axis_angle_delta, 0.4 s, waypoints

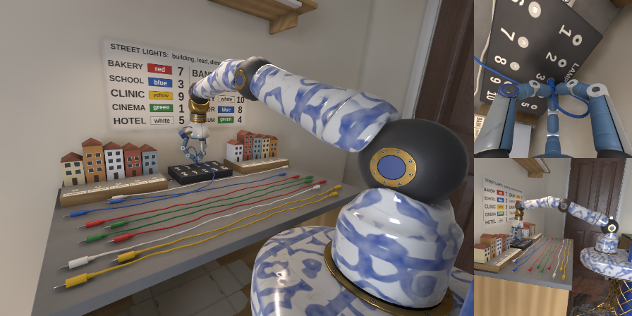R 734 4 58, 13 -1 -99, 99 1 13, 7, tips 0 -11 134, 11 7 136, -10 5 137. Base. Camera -44 341 279, 80 -55 -25, -56 -83 4

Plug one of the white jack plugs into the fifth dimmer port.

position: 0.0 0.1 1.4; rotation: 0.00 1.00 -0.03 0.3; gripper: 7.6; thumb: 0.0 -3.4 1.2; index: 2.8 1.6 1.0; middle: -3.0 1.8 1.0
base: 0.0 0.0 0.0
